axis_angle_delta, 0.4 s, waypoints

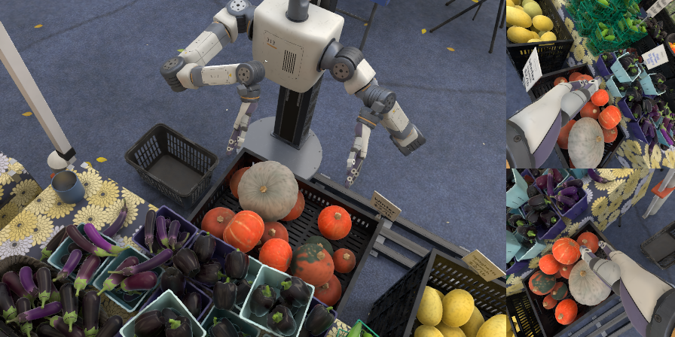R 483 125 951, 16 81 -56, 55 -55 -63, 49, tips 68 87 87, 34 146 93, 6 157 98, -23 148 94, -49 122 85. L 445 362 1009, 67 -61 -43, -40 -78 48, 33, tips 69 -88 87, 32 -131 110, 6 -140 114, -21 -132 109, -46 -112 95. Base. Camera 1175 492 2006, -48 -26 -84, -54 84 5

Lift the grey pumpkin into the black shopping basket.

right position: 0.0 0.0 0.0; rotation: -0.95 -0.29 -0.13 0.1; gripper: 4.9; thumb: 0.0 0.0 0.0; index: 0.0 0.0 0.0; middle: 0.0 0.0 0.0; ring: 0.0 -0.1 0.1; little: -0.1 0.2 -0.4
left position: -0.1 0.0 0.0; rotation: -0.36 -0.88 0.32 0.1; gripper: 3.3; thumb: 0.0 0.0 0.0; index: 0.0 -0.2 -0.3; middle: 0.0 0.0 0.1; ring: 0.0 0.0 0.0; little: 0.0 0.0 0.0
base: 0.0 0.0 -9.4
